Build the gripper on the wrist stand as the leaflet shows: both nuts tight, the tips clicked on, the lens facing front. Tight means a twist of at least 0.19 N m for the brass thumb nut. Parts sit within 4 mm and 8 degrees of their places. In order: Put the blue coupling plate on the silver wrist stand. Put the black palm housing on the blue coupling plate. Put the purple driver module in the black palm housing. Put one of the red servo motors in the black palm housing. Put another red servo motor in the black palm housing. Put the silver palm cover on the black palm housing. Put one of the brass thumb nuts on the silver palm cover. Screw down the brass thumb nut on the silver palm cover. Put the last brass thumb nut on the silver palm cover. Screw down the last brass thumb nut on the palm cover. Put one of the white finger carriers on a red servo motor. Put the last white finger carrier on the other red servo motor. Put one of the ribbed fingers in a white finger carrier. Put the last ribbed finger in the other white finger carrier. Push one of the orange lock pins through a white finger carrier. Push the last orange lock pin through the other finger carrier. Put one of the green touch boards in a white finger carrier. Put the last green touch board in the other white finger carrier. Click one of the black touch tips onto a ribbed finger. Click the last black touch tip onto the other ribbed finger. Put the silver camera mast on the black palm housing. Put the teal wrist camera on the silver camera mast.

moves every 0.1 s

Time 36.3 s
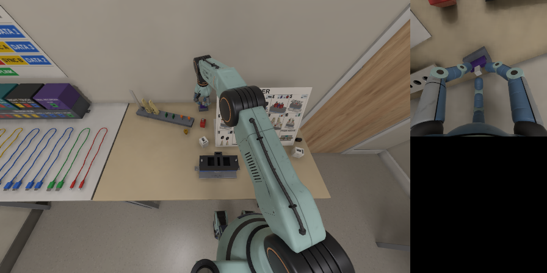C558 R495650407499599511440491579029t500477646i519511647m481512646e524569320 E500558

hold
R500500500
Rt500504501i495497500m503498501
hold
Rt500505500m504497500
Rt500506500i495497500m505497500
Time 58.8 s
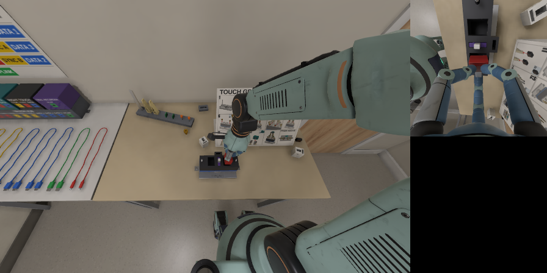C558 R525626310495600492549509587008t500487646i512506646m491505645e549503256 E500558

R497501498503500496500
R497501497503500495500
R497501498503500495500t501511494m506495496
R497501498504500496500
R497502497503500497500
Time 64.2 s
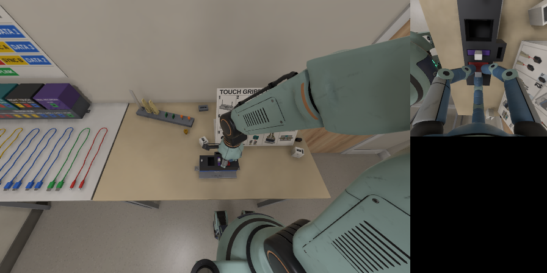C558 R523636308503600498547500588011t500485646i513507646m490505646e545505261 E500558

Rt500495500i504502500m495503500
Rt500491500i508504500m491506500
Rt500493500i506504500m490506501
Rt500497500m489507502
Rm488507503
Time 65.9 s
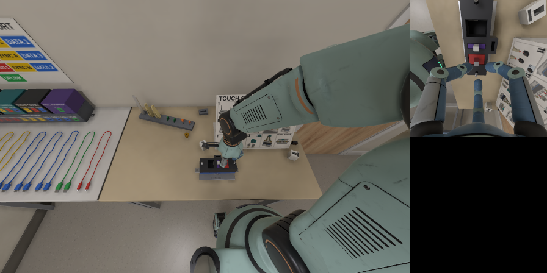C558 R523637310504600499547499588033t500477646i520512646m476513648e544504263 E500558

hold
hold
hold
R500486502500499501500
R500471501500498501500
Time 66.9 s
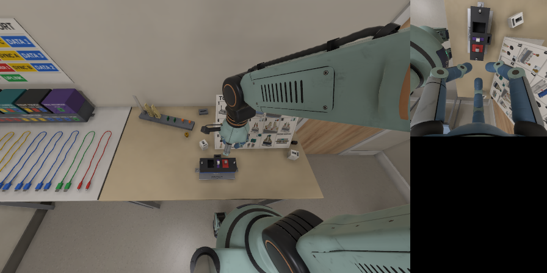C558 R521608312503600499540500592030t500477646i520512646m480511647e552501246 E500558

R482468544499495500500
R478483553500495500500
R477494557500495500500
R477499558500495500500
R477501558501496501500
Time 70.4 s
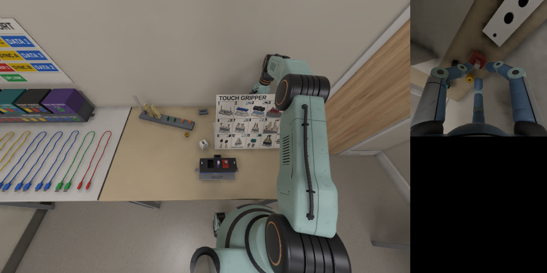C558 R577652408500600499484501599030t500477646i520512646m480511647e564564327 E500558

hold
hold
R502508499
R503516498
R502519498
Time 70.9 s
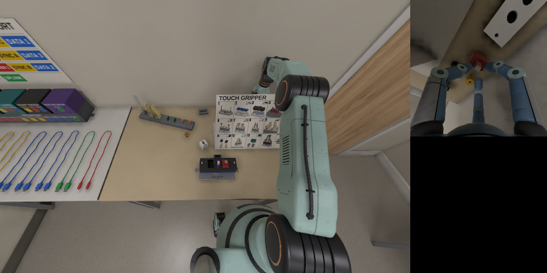C558 R578656408500600499484500599030t500477646i520512646m480511647e565565327 E500558

R501515499
R500509499
R500503500
hold
Rt500504500i497498500m504498500
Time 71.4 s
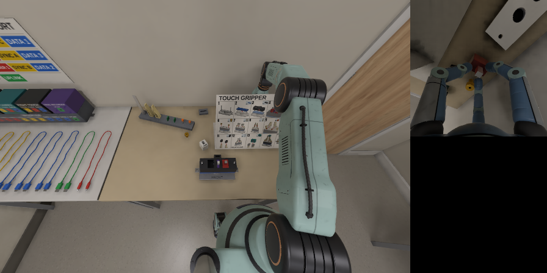C558 R578660408500600500484500599030t500478646i520512646m480511647e565567328 E500558

hold
Rt500504500i497498500m504498500
Rt500504500i496498500m504498500
Rt500504500m504498500
Rt500504500i496498500m504498500
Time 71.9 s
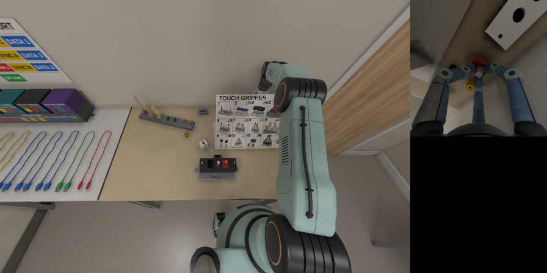C558 R578660408500600500484500599017t500484646i515509646m486508647e565567328 E500558

Rt500504500i496498500m505497500
Rt500504500i496498500m505497500
Rt500504500i501500500m505497500
Rt500502499i497498498m504498498
Rt500505497i491495495m509495494
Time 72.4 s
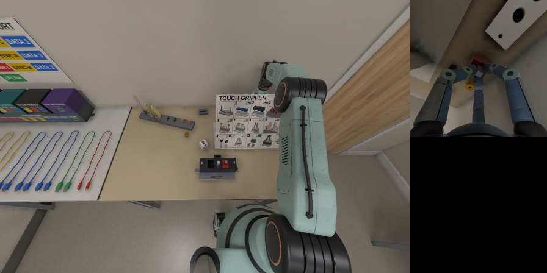C558 R578660408500600500484500599011t500488647i514508646m489506647e565567328 E500558

Rt500506496i489494494m510495493
hold
hold
hold
R500498500t500506497i489495495
R500495500m510495495
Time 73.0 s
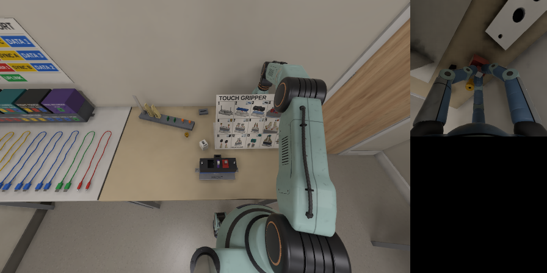C558 R578660408500600500484500599010t500488646i513507646m490506646e565567328 E500558

R500491500
R500489500t500507497m511495494
R500486500i488495494
R500485500t500508496i487494493m513494493
R500489500i486493493
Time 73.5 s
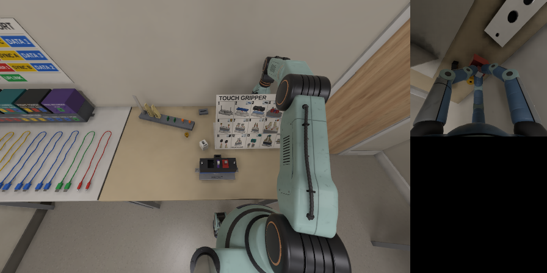C558 R578654408500600500484500599009t500489646i513507646m489506646e565563327 E500558

hold
Rm513494492
hold
R500498500
R500486500
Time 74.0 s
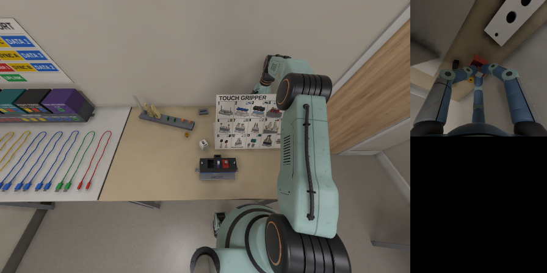C558 R578652408500600500484500599009t500489645i512507646m490505646e565563326 E500558

R500471500500501500500
R500456500
R500447499499501501500
R499440500
R496439500499501501500
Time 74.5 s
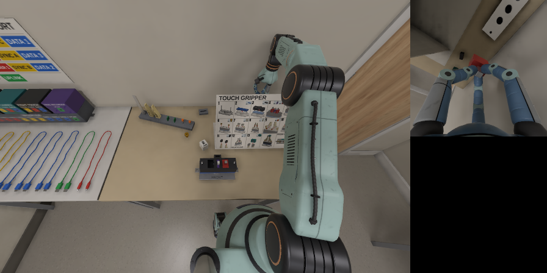C558 R578628408499600499486500599009t500489645i512507646m490505646e564555323 E500558

R484442499499501501500i486494492m513495493
R471450497499501502500
R456466496499502502500
R444481495
R438492495499501501500
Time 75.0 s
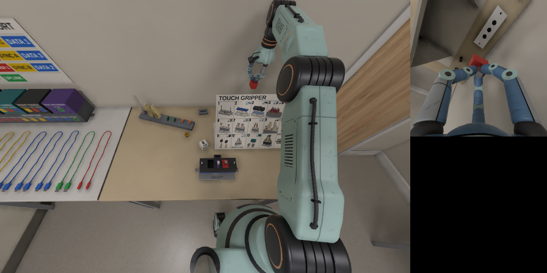C558 R559606406497600498488501599009t500489645i512507646m490505646e556548320 E500558

R437497495499501501500
R438500495499501501500
R438500494499501501500
R438500494499501501500m514496493
R437500495499501502500
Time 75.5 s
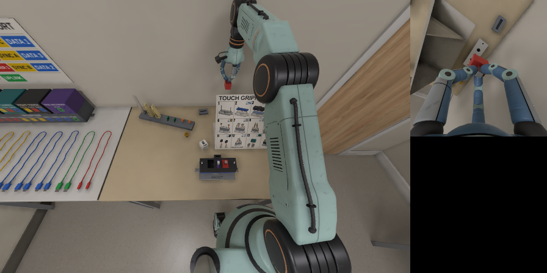C558 R525605403495600497490503600009t500489645i512507646m490505646e540547319 E500558

R437501495499501502500
R438500493
R443500483499501501500
R450500471499502502500
R469499459
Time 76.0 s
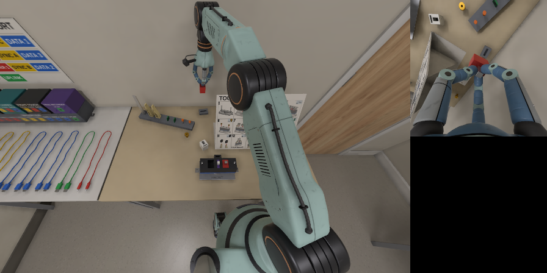C558 R493605395493600495493504600009t500489645i512507646m490506646e526547315 E500558

R489498449499501502500
R503498443499501502500
R511499439
R514499438499501501500
R515499437498502501500
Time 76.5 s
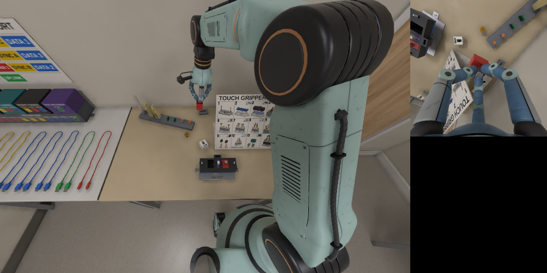C558 R493605365490599495494504600008t500489645i512507646m490506646e532519290 E500558

R515500439
R515500438498501501500
R515500438
R515500438498501500500
R515502439498501500500i485495492
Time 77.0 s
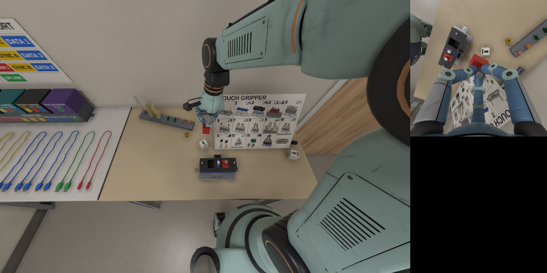C558 R501605331489599495497505600008t500489645i512507646m490506646e543505265 E500558

R514507440498501501500
R511523452498501501500
R507542470497501501500
R504550485
R501546496499501500500
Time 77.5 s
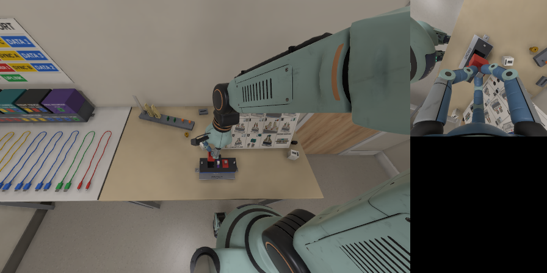C558 R507621309487599492499508600008t500490645i512507646m489506646e546502256 E500558

R500537499t500506497m515496492
R500527499
R501516500500500501500
hold
R500501500
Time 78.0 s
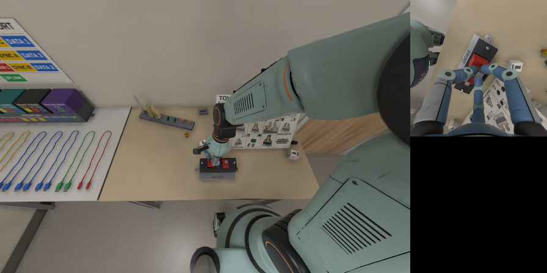C558 R507634309486599492499508600008t500490645i512507646m490506646e542505265 E500558

hold
hold
hold
R500502500
R500504500
R500505500
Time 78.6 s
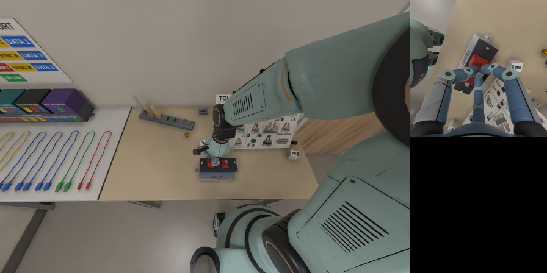C558 R507635309486599492499508600008t500490645i512507646m490506646e541505266 E500558

R500505500
R501503501t501505498
hold
R502500502
R502500503500500499500i484495492
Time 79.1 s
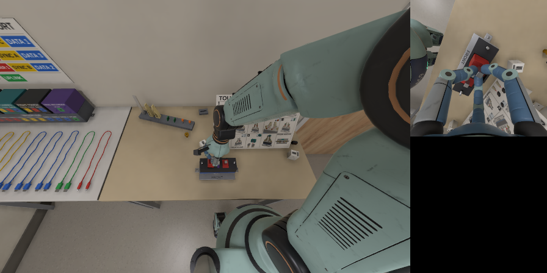C558 R507636310486599492499508600008t500489645i512507646m490506646e541506268 E500558

Rm516497492
R500500500501500498500i485495492
R499501499503500496500
R498501498503500495500
R497501498503500495500
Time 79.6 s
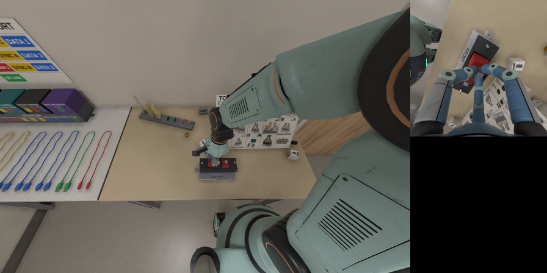C558 R507637310491599495499505600008t500490645i512507646m490506646e540506267 E500558

R498502498504500495500
R498502498504500495500
R497501498503500496500
R497502498t501504498i484496492
R498503498
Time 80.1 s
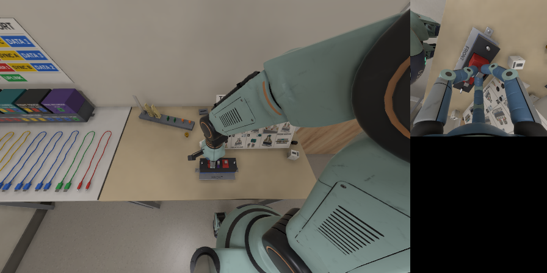C558 R506638309498600500500500600008t500490645i512507646m490506646e538506266 E500558

hold
Rm515496492
hold
Rt501504498
R500501500t501504498
R500508500t501504498
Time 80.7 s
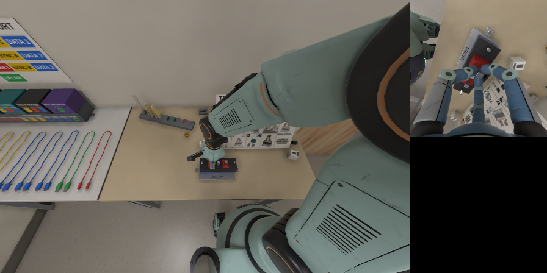C558 R505639309498600500500500600008t500490645i512507646m490506646e538506267 E500558

R500515500t501504498
R500515500t501504498
R500511500t501504498
R500508500t501504498
R500507500t501504498
